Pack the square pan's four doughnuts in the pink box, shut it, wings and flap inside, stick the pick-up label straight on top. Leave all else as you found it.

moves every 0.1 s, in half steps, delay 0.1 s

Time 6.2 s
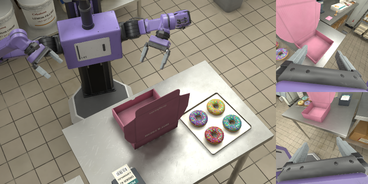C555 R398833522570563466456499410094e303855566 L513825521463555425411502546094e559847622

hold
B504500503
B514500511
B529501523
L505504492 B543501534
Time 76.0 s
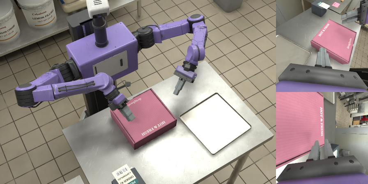C555 R489855461557562446544422457026e378814472 L542851496456564437418500557000e577844609

R455494380498518500507e460534499
R455494380500520500500e468532498
R455496380500520502507
R455496380500518502500
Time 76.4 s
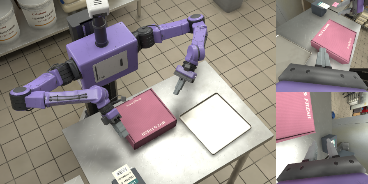C555 R481854440551562440539421452040e370820471 L542850496456564437418500557000e577844609

R456494385498518500508
R459496397498516500500
R466496417500514500504
R480498448
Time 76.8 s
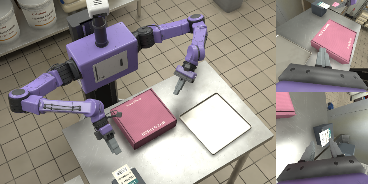C555 R473854420544562435534421449052e367824471 L542851496456564437418500557000e577844609

hold
hold
hold
hold
hold
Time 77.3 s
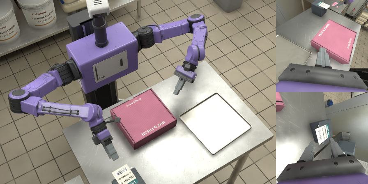C555 R472853415542562434533422448052e367824471 L542851496456564437418500557000e577844609

R511512487498500500500
R520526471
R527536460
R525538460
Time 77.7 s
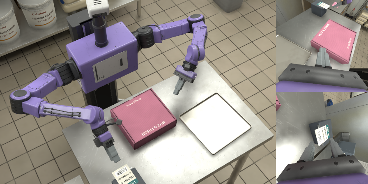C555 R474856412542562434533421448052e369824470 L542850496456564437418500557000e577844609

R523534464
R518528469
R514518479
hold
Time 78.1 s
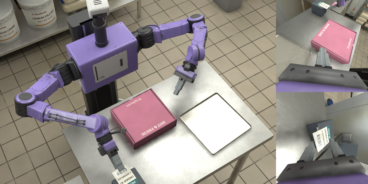C555 R478862406542562434533421448052e374825467 L542851496456564437418500557000e577844609

hold
hold
R498498502498500500472
hold
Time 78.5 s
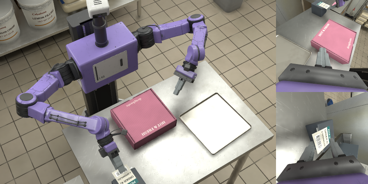C555 R478863405542562433533421448051e375825467 L542851496456564437418500557000e577844609

R500498498
hold
hold
hold
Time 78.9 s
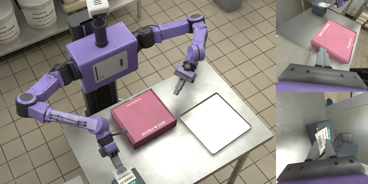C555 R479863405542561433533421449024e375825467 L542851496456564437418500557000e577844609

R498498504500500498476
hold
hold
hold
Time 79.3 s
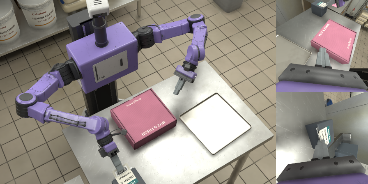C555 R478863405543561433533421448000e375825467 L542851496456564437418500557000e577844609

hold
R500498500
hold
hold
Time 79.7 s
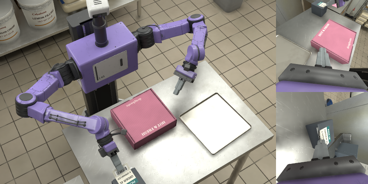C555 R478863405543561433533421448000e375826467 L542850496456564437418500557000e577844609

hold
R500478500
R500456502
R497424514
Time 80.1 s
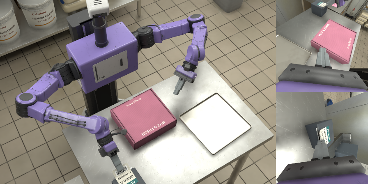C555 R478861405543561433533421449000e375825467 L542851496456564437418500557000e577844609

R498414534
R507426567
R523456598e503472512
R534484617
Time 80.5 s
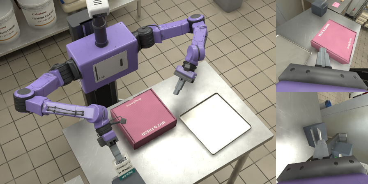C555 R479847413543561433533421449000e374820469 L542850496456564437418500557000e577844609

R539498623
R541504625
R541504625
R539504625
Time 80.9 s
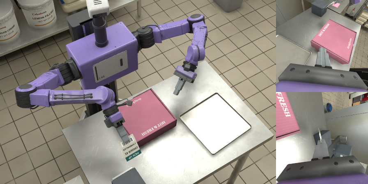C555 R485846435543561433532421449000e377815471 L542851496456564437418500557000e577843609

R539504625
R539506625
R541506625
R541504625
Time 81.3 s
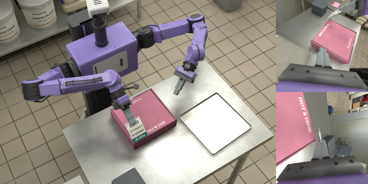C555 R493847457543561433532420449000e386806474 L542851496456564437418500557000e577843609

R541504623
R534504609
R528504588
R516502553
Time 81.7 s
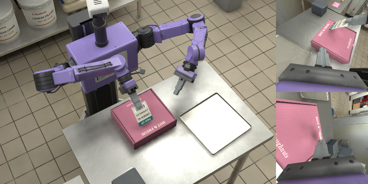C555 R499848478542561433532421449000e400798479 L542851496456564437418500557000e577843609

R508500525
hold
hold
hold
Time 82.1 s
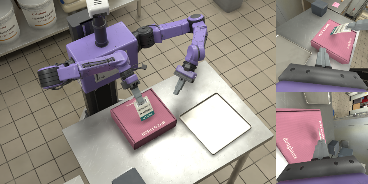C555 R501848483543561433532421449000e405796482 L542851496456564437418500557000e577843609

hold
hold
R498518500500500502500 L475508484500504500500
R496536502502502502500 L448516464500506500500
R491546509 L422524444500508500500
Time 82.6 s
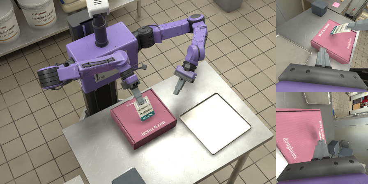C555 R501849483543561433533421448000e405796482 L541851496456564437418500558000e577843608

R489544513 L408528435500508500500
R487542517 L401530433500508500500
R489542517 L399530432500508500500e499490402
R491538513 L399530432500506500500e493492399
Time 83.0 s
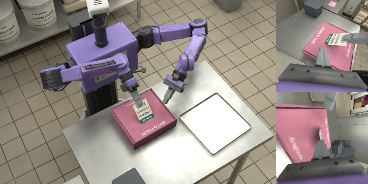C555 R499857485542562433533421448000e408797481 L526855485453564440421500562000e579840595

R493534510 L403530435
R496522506 L421536450
L446538468498500500500
R500502502 L473534484
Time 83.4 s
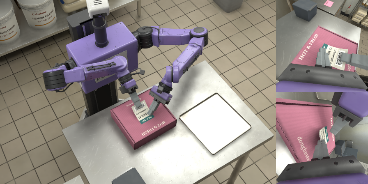C555 R498863487542562433533421448000e410798481 L509861473451565442423500564000e577839577

R502500500500498500516 L490526495
hold
R500500500500500500500
hold
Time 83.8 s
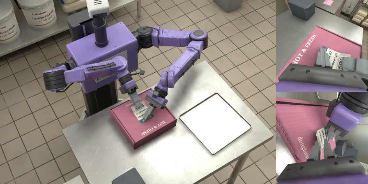C555 R498863487542562434533421448016e410798480 L505866471451564441423500564000e576840575

hold
hold
hold
hold
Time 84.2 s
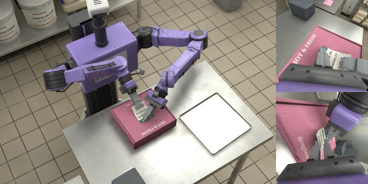C555 R498863488542562433533421448016e410798481 L505866471451564441423501564000e577840575

R500500498
hold
hold
R500500498
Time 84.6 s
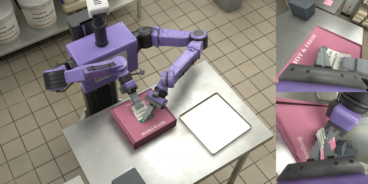C555 R498863487542562433533421448016e410798481 L505866471451564441423501564000e577840575

hold
R491496511
R480490531502500500500
R468468532512502501500
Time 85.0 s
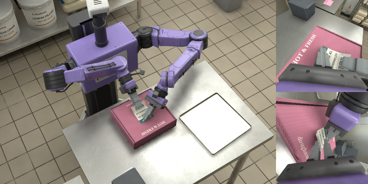C555 R497863488542562433533421448016e410797481 L505866471451564441423500564000e577840575

R465442513526506502509 L500504500
R460426477538508499500
R452426446543508493523
R444440422537504485500 L500496498
